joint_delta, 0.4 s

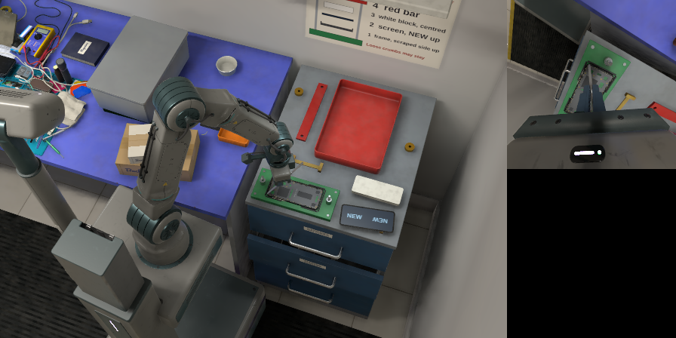R joints 16 18 -22 129 10 34 8, 363 -219 82, 0 -2 -100, 80 60 -1, 4. Torso joints 427. Base. Camera -461 -604 1689, 44 25 -86, 43 -90 -4

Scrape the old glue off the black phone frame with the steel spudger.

R478507464501535500641496 B500500500
